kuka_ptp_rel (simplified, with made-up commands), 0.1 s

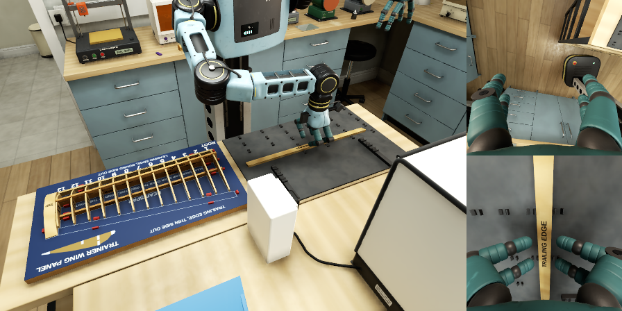R joints 68 20 -83 90 -110 89 -100, 456 -32 882, 0 0 -100, 98 -20 0, 29, tips 19 -23 109, 19 23 109, -19 23 110, -19 -23 109. L joints 57 115 -46 112 -73 97 -87, 303 506 1110, 0 0 -100, 0 -100 0, 112, tips 19 66 131, 19 -66 131, -19 -66 131, -19 66 131. Torso joints 730. Base. Camera 946 -637 1482, -64 40 -66, 55 83 -3

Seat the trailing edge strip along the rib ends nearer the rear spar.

R: PTP_REL {A1 -0.14, A2 0.14, A3 -0.11, A4 0.00, A5 -0.11, A6 -0.21, A7 -0.08}
R: GRIP(28.8)
